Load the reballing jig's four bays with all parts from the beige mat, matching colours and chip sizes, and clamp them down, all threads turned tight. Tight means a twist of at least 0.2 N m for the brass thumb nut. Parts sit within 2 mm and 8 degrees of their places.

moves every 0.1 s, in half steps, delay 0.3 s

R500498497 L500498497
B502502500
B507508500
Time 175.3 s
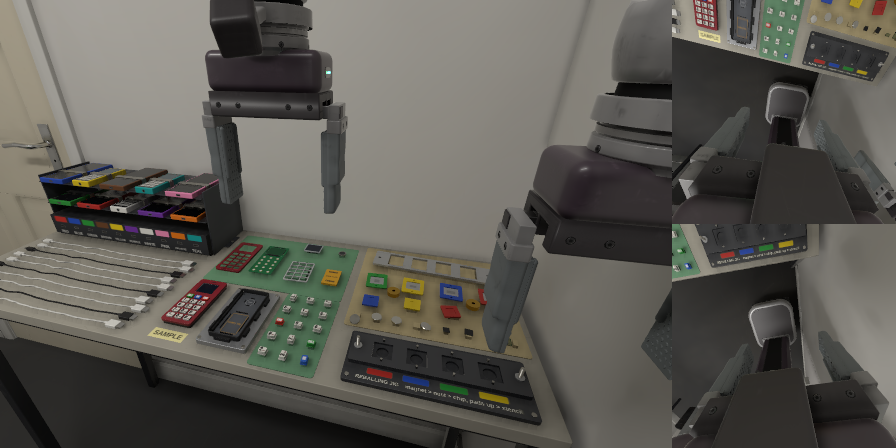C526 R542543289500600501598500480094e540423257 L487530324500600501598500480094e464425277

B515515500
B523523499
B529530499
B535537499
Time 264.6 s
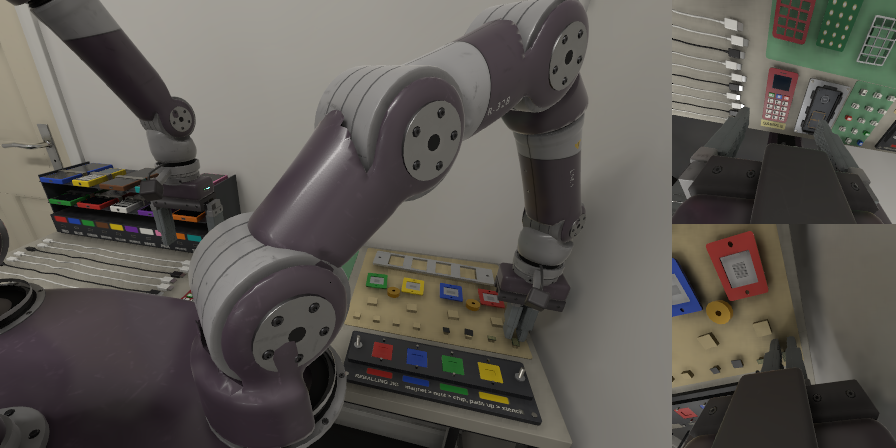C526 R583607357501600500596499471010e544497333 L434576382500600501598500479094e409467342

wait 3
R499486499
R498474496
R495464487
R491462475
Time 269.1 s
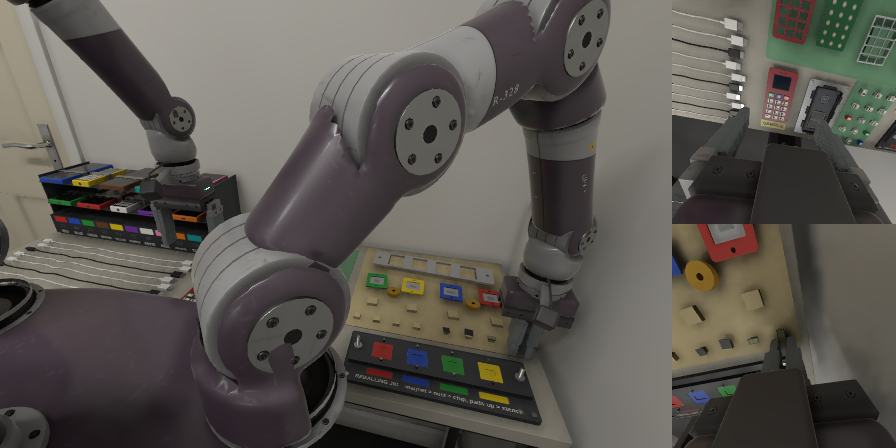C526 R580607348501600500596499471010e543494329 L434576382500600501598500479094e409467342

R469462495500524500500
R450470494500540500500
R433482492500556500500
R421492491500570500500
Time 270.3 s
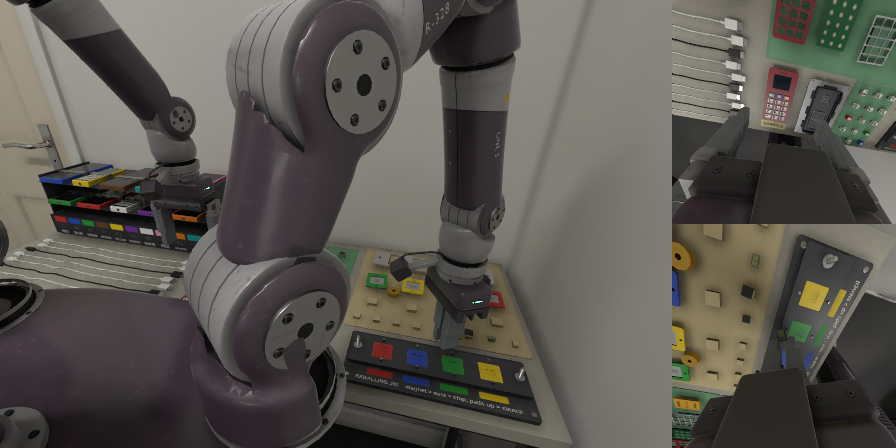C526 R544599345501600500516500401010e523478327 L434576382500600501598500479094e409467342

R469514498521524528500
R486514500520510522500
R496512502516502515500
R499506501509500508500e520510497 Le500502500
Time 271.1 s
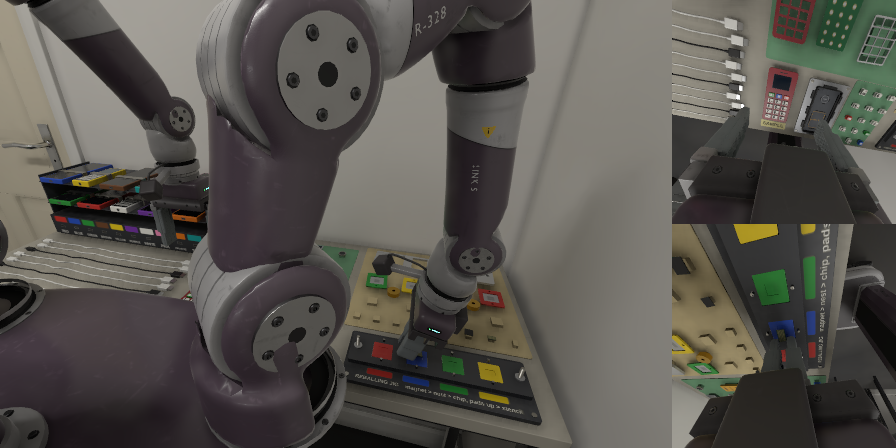C526 R531603344480596518475513404010e524481322 L434576382500600501598500479094e409467342

hold
R499498499
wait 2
R499498499520508511500
R501498499535516519500
R504498498529512513500
R500500500
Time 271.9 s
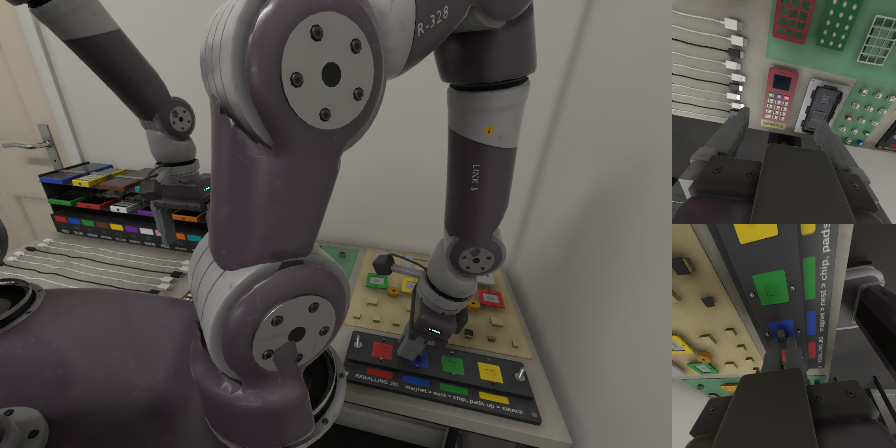C526 R531603344479596519475514404010e524481322 L434576382500600501598500479094e409467342

R497502500
R497502500500500500500
R500500497
hold
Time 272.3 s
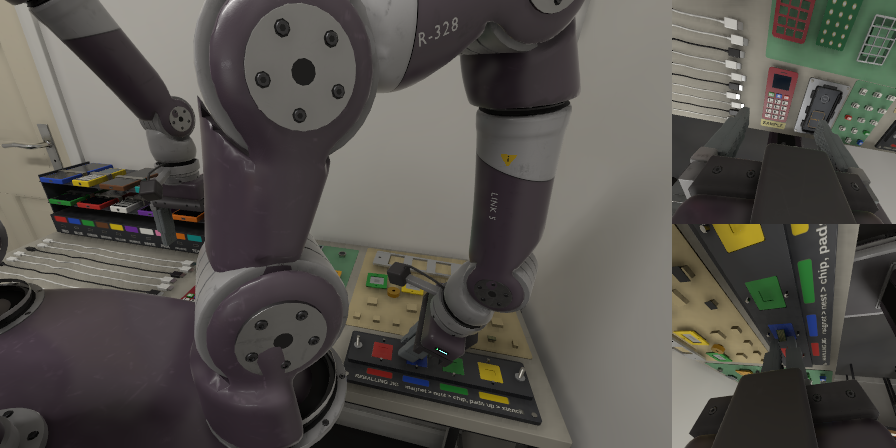C526 R531603343473589536467526409010e528485315 L434576382500600501598500479094e409467342

R500498497
hold
hold
R499498499500500500504
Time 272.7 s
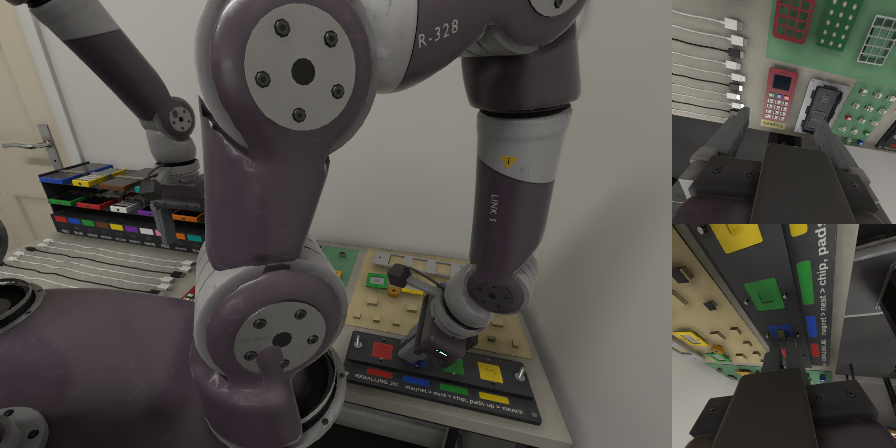C526 R532603343473589536467526409010e528486315 L434576382500600501598500479094e409467342

hold
hold
hold
hold
hold
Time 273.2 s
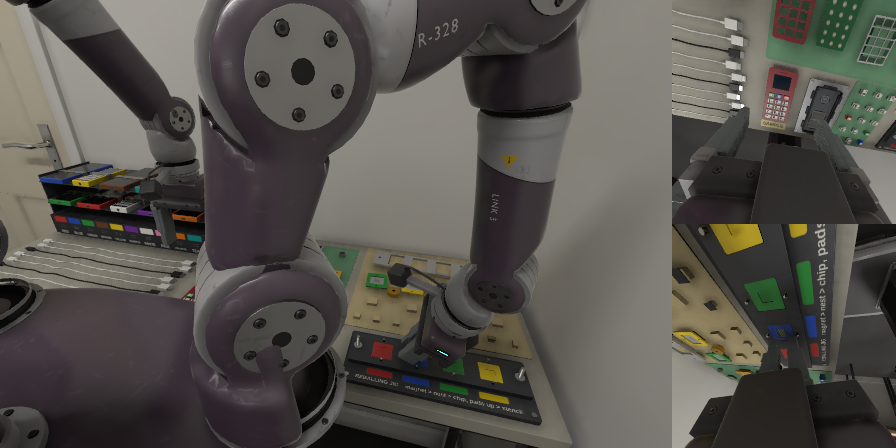C526 R532603343473589536467526409014e528486315 L434576382500600501598500479094e409467342

R499494499
R500488500499500499500
R500482503494500495500
R503480506487500490503
R517486516477498484500
R531492529471496478500
R542496543470492474500
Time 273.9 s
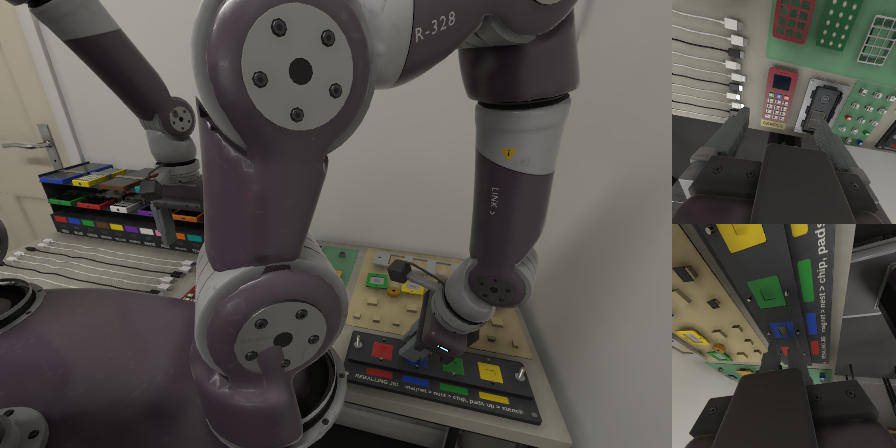C526 R532601343474590534467525409014e526483315 L434576382500600501598500479094e409467342

R551498551470490474500
R552502552475490477500
R549504547482492481500
R536510534490494488500
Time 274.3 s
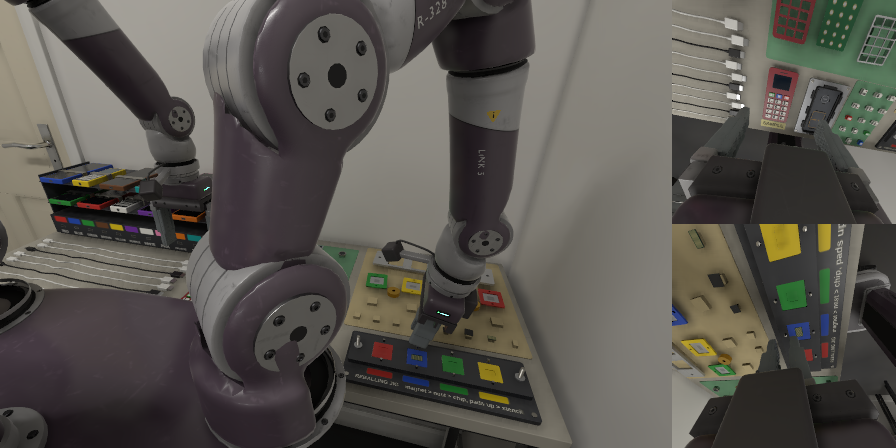C526 R538599349488598516473512405017e523479325 L433576382500600501598500479094e409467342

R522518521496494493500
R510520507
R503516500
hold
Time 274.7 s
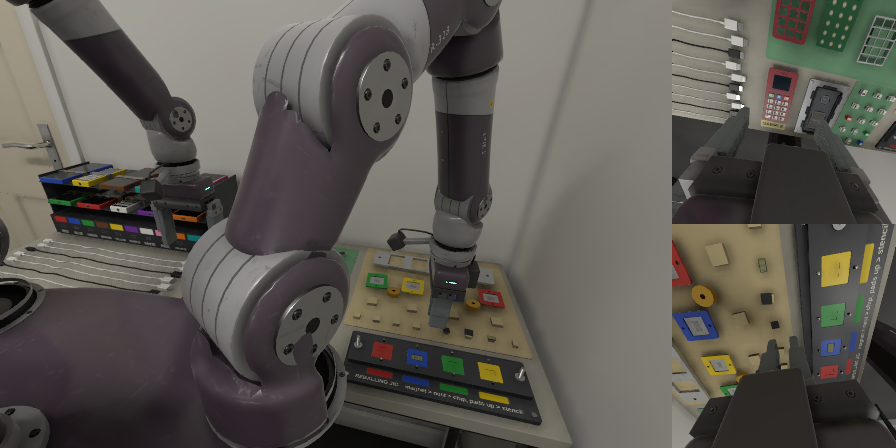C526 R548601359500600501480501402017e525482336 L434576382500600501598500479094e409467342

hold
hold
hold
hold
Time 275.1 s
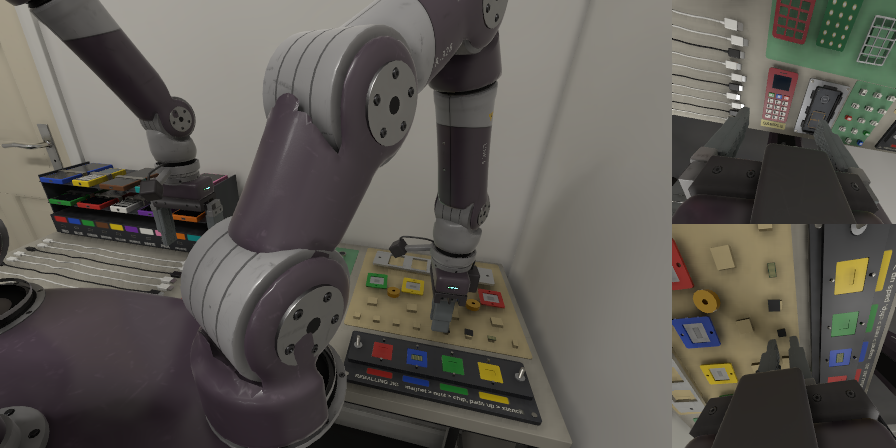C526 R549604361501600501481501402017e527485338 L434576382500600501598500479094e409467342

hold
R499502499
R497504500
R497508500
R499510499
R499508499
R497506497
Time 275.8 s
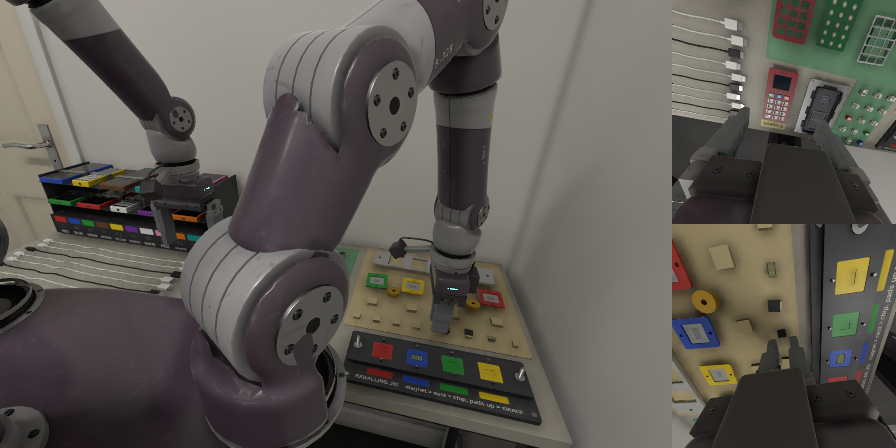C526 R549605361501600501481501402017e527485338 L434576382500600501598500479094e409467342

hold
hold
hold
R499498499500500500492
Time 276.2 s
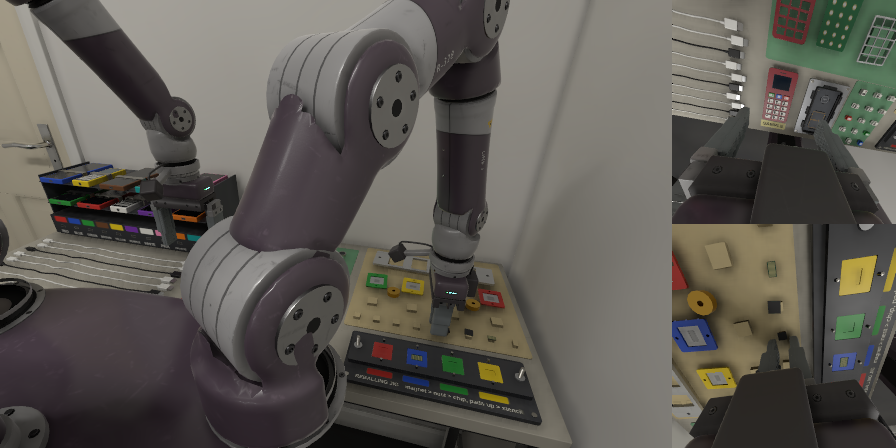C526 R549607361501600501481501402017e528486339 L434576382500600501598500479094e409467342

hold
hold
R499498499
hold
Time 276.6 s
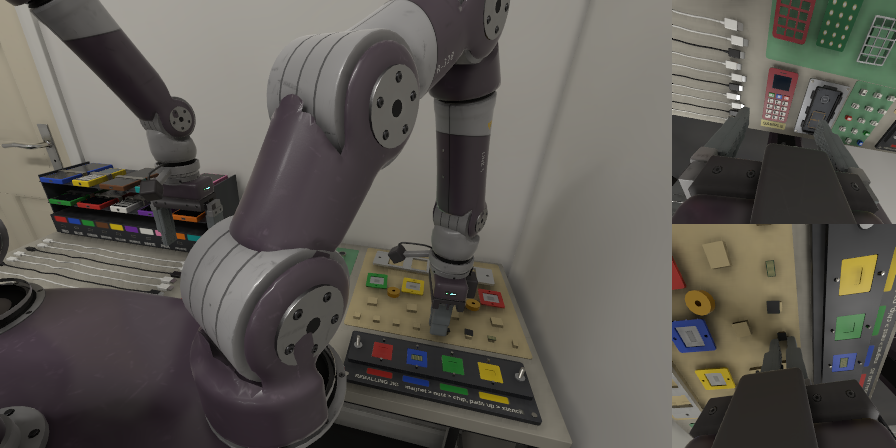C526 R549607361501600501481501402011e528487339 L434576382500600501598500479094e409467342

hold
R499488499
R497476497500498500500
R497466492500488500500
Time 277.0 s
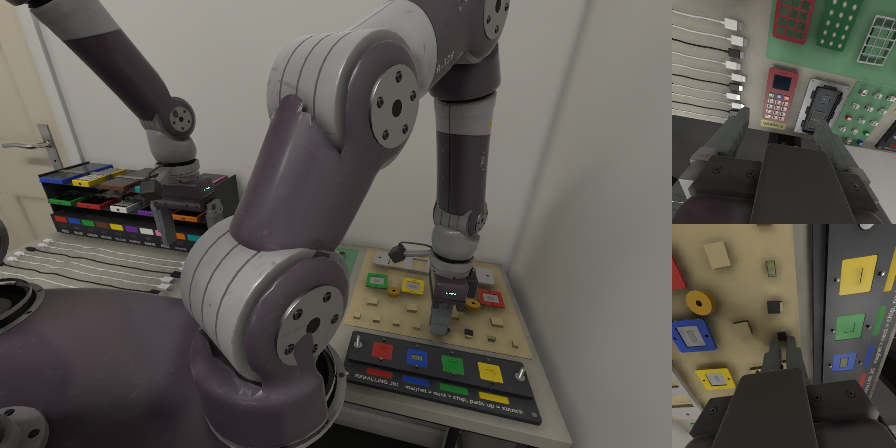C526 R549607361501600501481501402011e528487339 L434576382500600501598500479094e409467342

R500468489500484500500
R500482492500490500500
hold
hold
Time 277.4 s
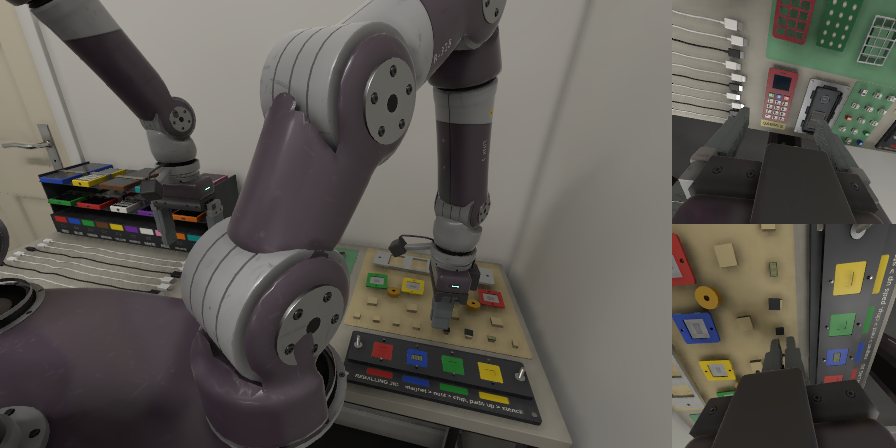C526 R549602360501600501487501401009e526484337 L434576382500600501598500479094e409467342

R499498499
hold
hold
hold
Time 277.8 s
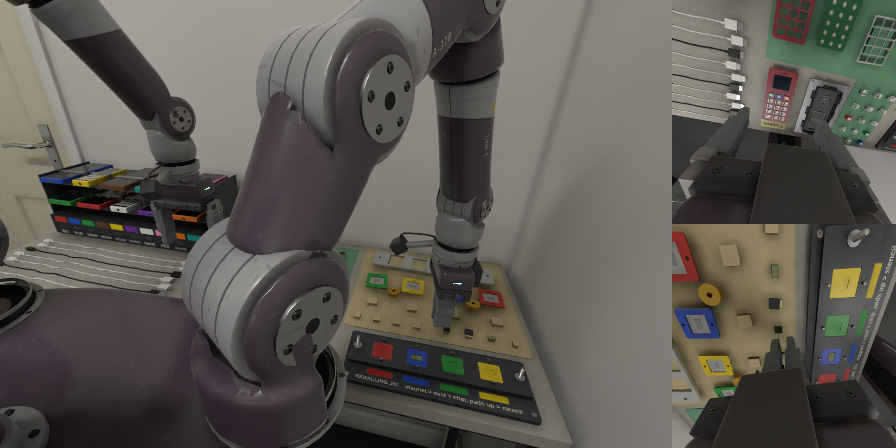C526 R549601359501600501489501401009e525482336 L434576382500600501598500479094e409467342

hold
R499484499
R497470500500496500500
R499456504500484500500
R499452507500470500531
R502460513500450500500
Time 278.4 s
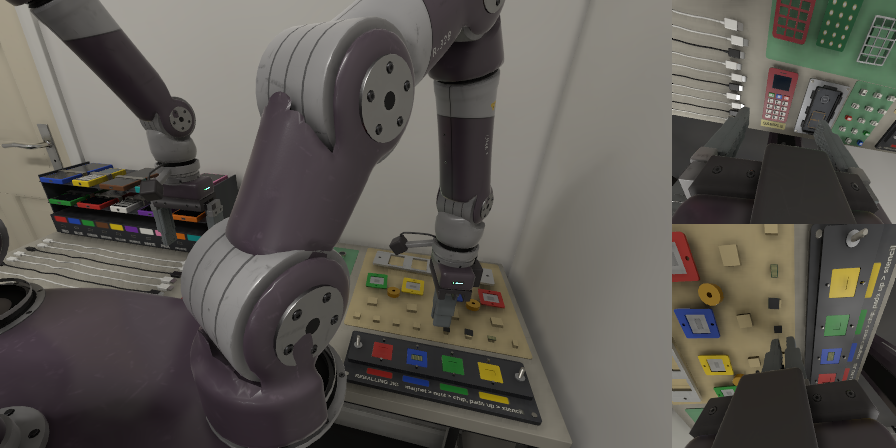C526 R549600359501600501489501401009e525481336 L434576382500600501598500479094e409467342

R503476517500434500500
R506488522500420500500
R506496525500412500500
R505498527500408500500
